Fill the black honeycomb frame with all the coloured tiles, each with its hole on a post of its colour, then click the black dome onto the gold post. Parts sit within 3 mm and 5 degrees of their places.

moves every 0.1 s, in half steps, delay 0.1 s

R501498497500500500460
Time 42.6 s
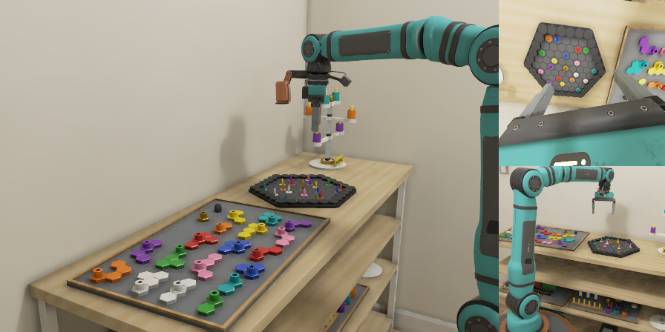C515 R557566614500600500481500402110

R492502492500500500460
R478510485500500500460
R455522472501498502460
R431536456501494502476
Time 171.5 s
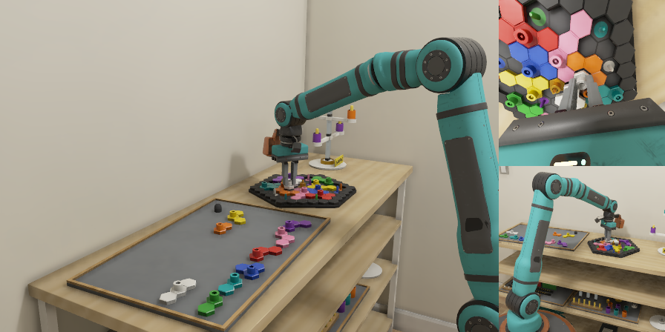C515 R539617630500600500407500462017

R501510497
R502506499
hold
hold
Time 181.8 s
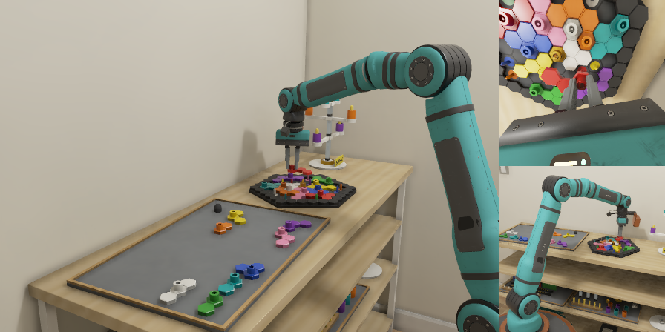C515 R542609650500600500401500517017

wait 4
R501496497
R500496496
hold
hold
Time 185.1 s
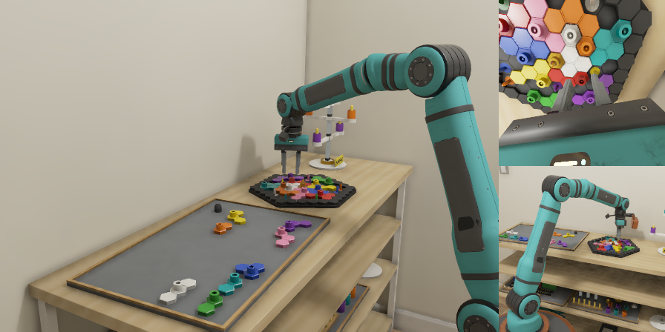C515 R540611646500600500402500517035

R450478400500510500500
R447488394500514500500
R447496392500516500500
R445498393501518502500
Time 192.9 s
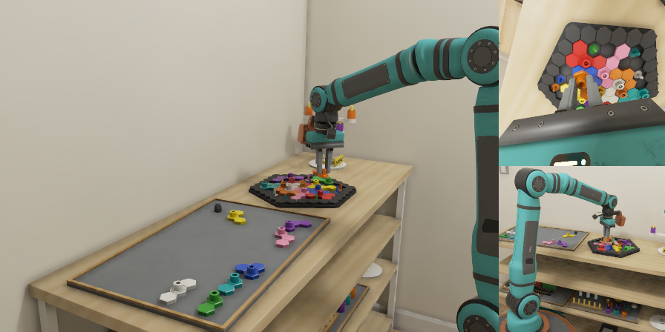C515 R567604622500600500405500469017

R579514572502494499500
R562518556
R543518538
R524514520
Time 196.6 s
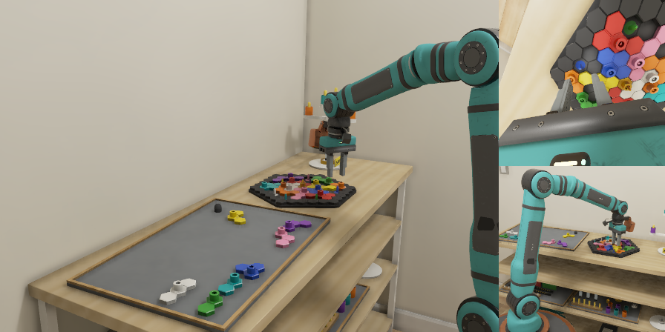C515 R575609631500600500407500464035

R406492423
R405498422498502501500
R403500422
R403500422499504503500
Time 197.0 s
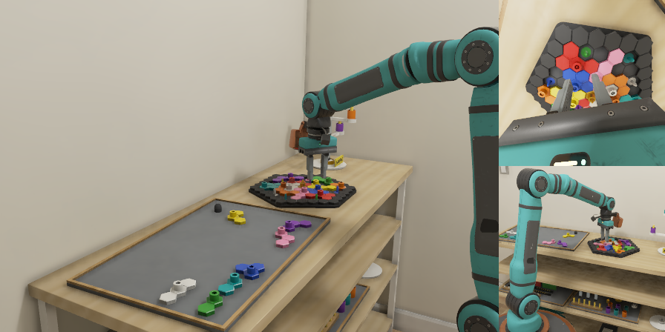C515 R557608617501600500406501466035

R403500422
R405500422
R405498422500502500500
R403496422
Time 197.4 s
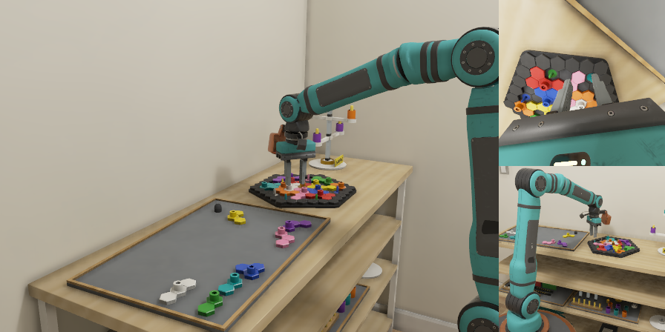C515 R538608602500600500406500467035

R403494422498504501500
R404494424
R406494423
R404494424501502502500
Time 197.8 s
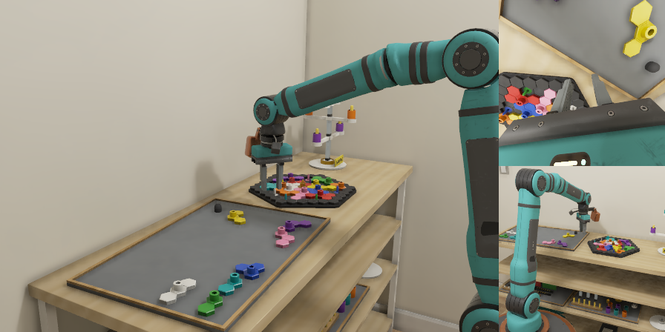C515 R520608588501600500405501469035

R406496423
R406500425
R419506435
R440512452
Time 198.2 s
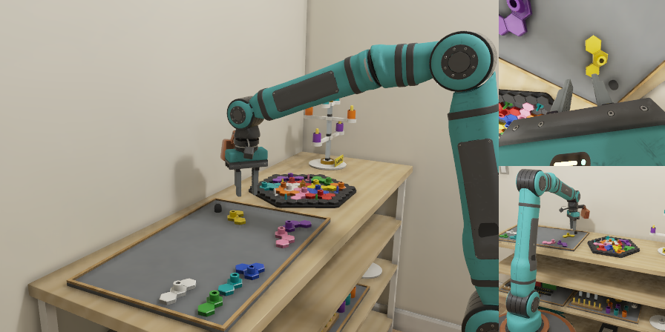C515 R501608574500600501405501470035

R465512469
R484512483
R494506492
hold
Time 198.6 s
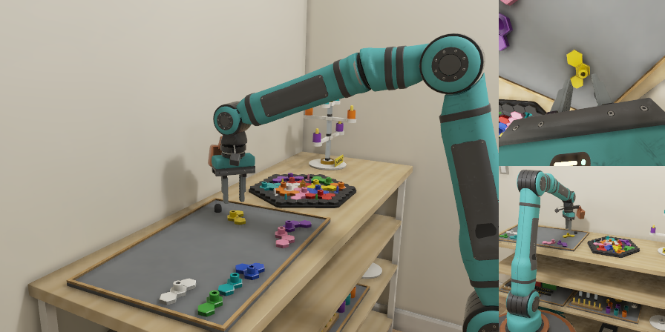C515 R495610569500600501405500470035

R502498499
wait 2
R501508497
R501520497
R499530498
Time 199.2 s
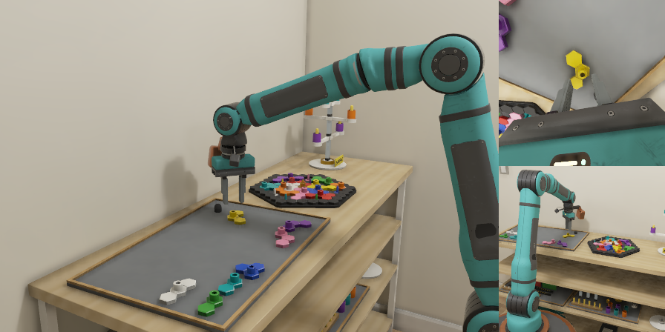C515 R494611569500600500405500470035

R499534498
R499530498
R501524497
R502516499
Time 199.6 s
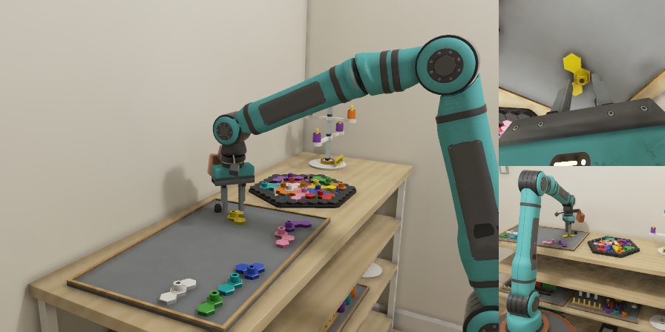C515 R494618568500600500405500470035

R502510499
hold
hold
R501496497500500500464
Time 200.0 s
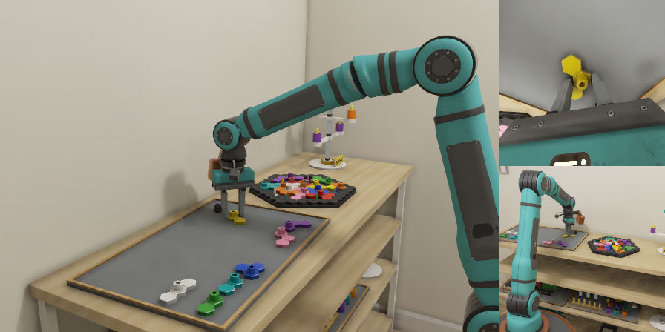C515 R494620569500600500405500470035

hold
hold
hold
hold
R502490499
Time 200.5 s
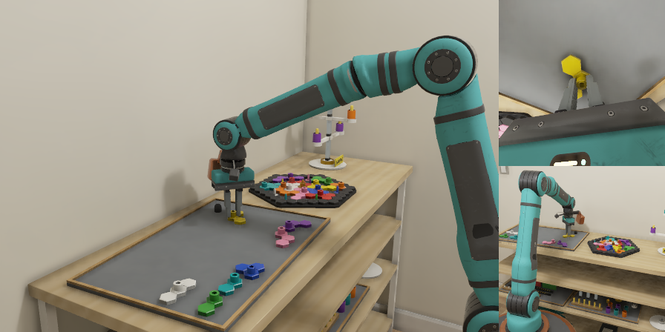C515 R494620568500600500405500470017

R502482499
R502464499
R501452497
R501446497
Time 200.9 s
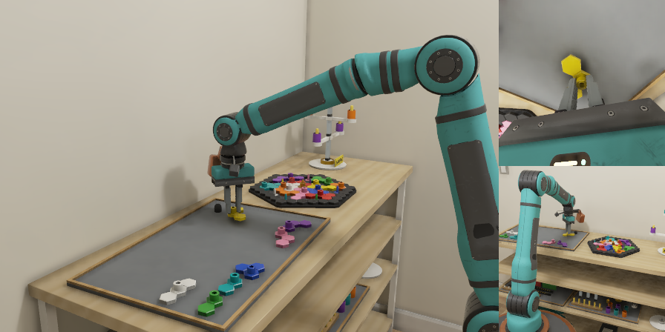C515 R494616569500600500405500470017

R501452497
R502468499
hold
hold
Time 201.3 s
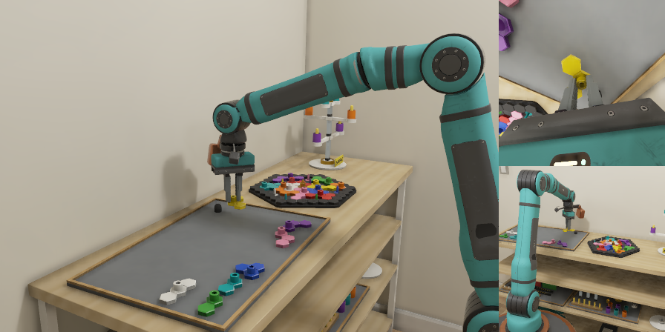C515 R494609568500600500405500470017

hold
R507488512
R516478528500498500500
R527474552500490500500
R536478567500478500500
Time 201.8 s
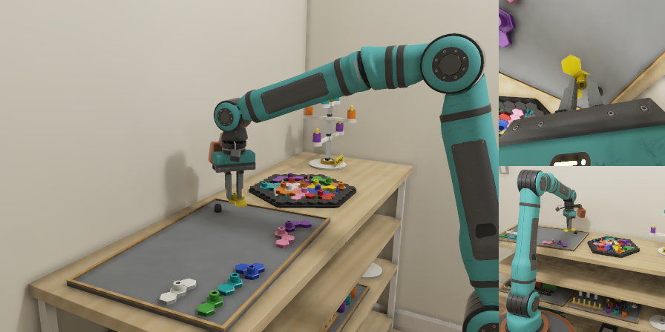C515 R495607571500600500405500469017

R537484569500468500500
R531488561500462500500
R526492550500460500500
R524494546502458499500
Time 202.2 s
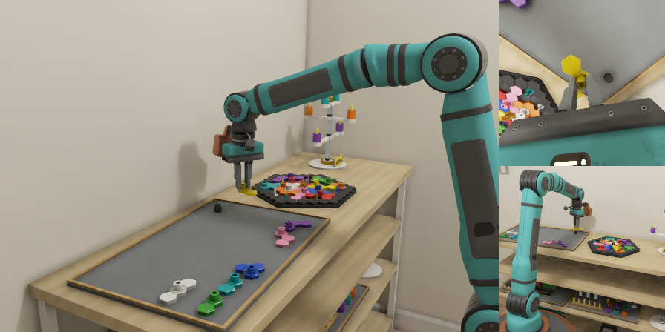C515 R502604583500600500412500452017

R523494542502458499500
R523494542501460502500
R523494542500460500500
R525494542500460500500
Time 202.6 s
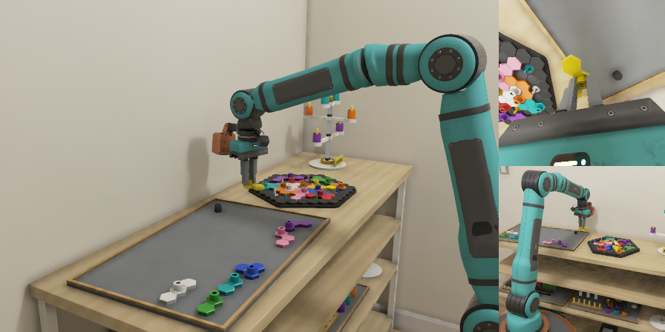C515 R506604592500600500429500430017

R523496542502458499500
R523496542500458500500
R523496542500460500500
R523496542500460500500
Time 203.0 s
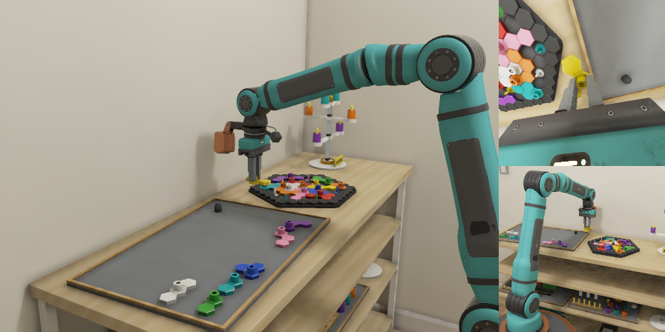C515 R510603601500600500450500413017

R523496542500460500500
R523496542500458500500
R523496542500458500500
R523496542503458501500
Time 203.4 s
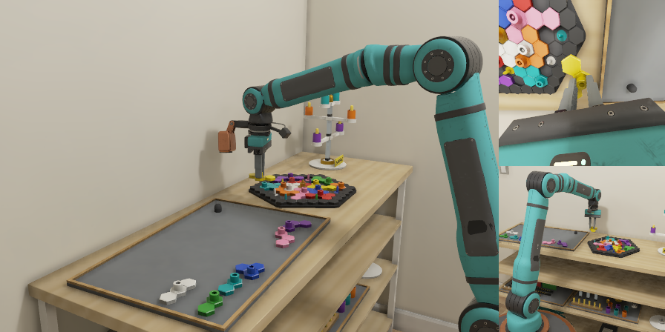C515 R514603609500600499476499403017

R523496542503460501500
R523498542500460500500
R523498542500460500500
R523500542500458500500
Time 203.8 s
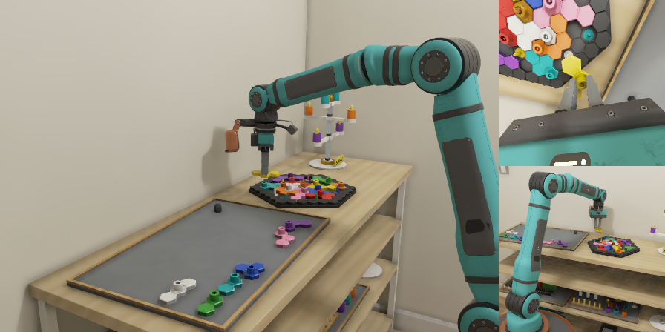C515 R518603618500600500503500400017

R523498542500458500500
R523498542500458500500
R524498544502460499500
R523498542502460499500
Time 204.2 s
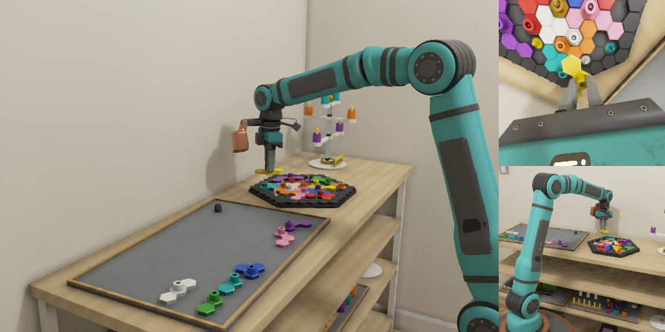C515 R523603626500600499531499405017

R525498548500460500500
R528500553500460500500
R537506569500466500500
R542512577502474499500
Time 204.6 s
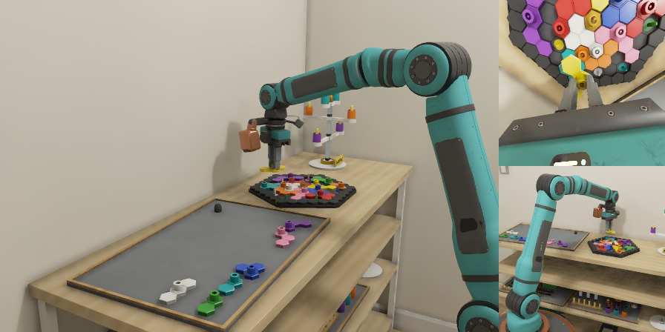C515 R527604636500600500555500417017

R537520571500486500500
R526522550
R514516527
R507508510
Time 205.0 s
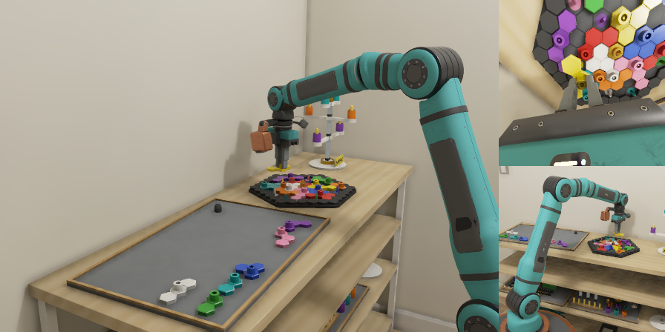C515 R534608649500600499565499424017

R503502501
hold
hold
hold
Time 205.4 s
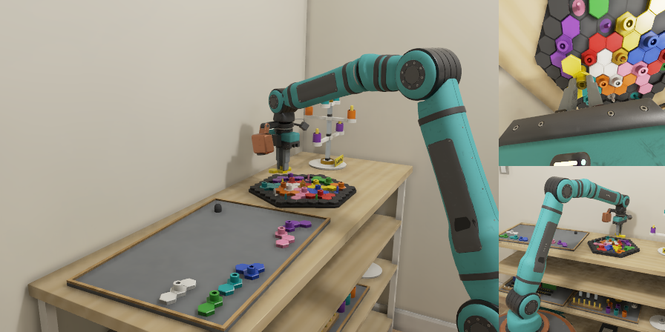C515 R534609651500600499564500424017

hold
hold
R501496497
R500494496
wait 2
R502498499500498500500
hold
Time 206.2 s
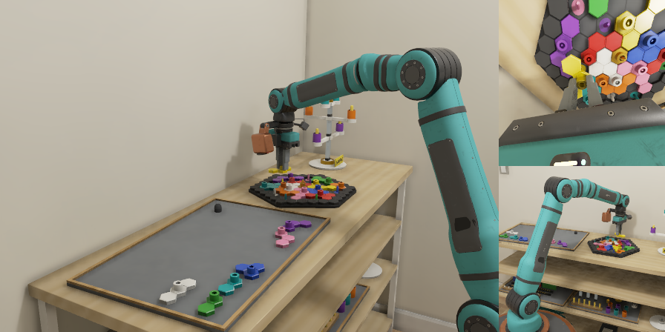C515 R534609650500600499564500424017

hold
R504506498
R504518500
R503528501
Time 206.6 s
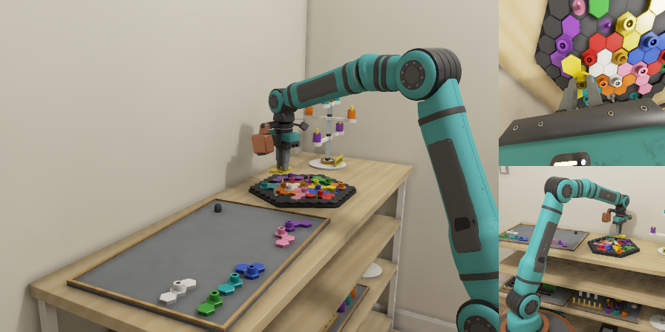C515 R534610650500600499565500424017

R502532499
R501532497
R501528497
R501522497
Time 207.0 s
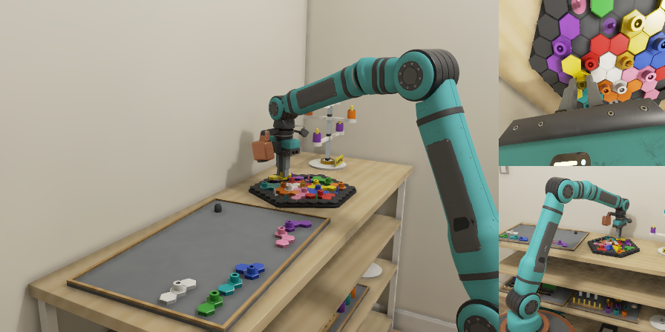C515 R535616651500600499565499424017

R501516497
R501510497
R502506499
R502502499
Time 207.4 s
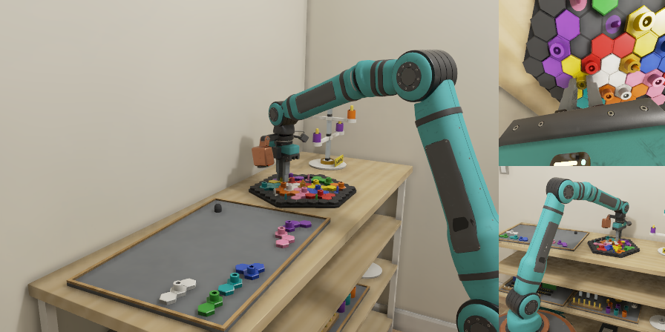C515 R535620651500600499565499424017

hold
hold
R502500499500500500510
R502500499500500500508
hold
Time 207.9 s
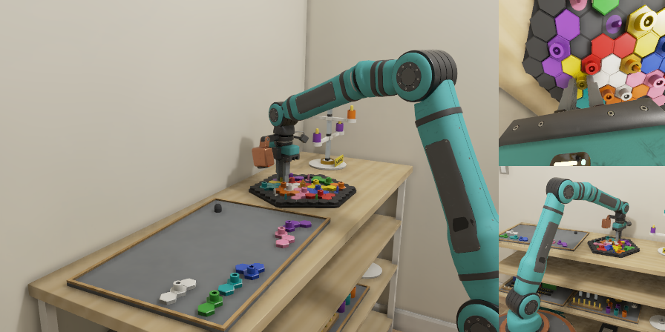C515 R535621651500600499565500424027

hold
R501488497
R501470497
R500454489
R497450477
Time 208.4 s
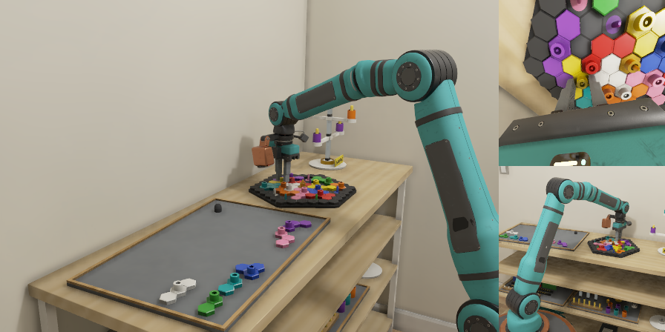C515 R535619651500600499565500424025

R490456452500500500510
R483460420
R476468395502496499500
R475476382501492502500
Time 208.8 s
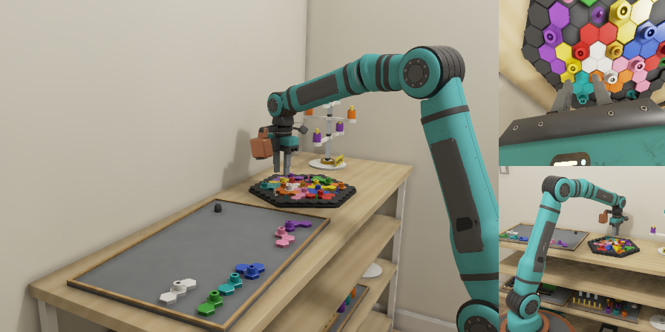C515 R533611643500600499565500424035

R473486379500488500500
R472492377498486501500
R472496377500482500500
R472496377500478500500
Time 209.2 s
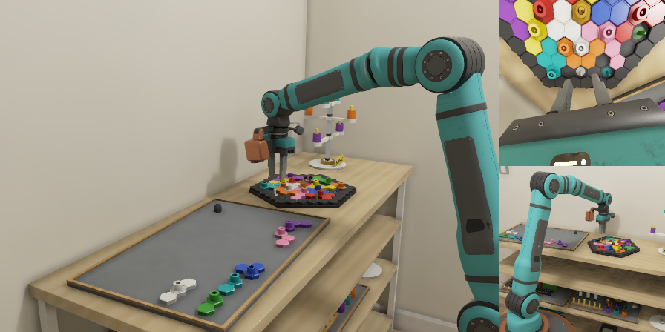C515 R527608620500600500570500429035

R472498377498476501500
R472498377498476501500
R472500377498476501500
R472498377498476501500
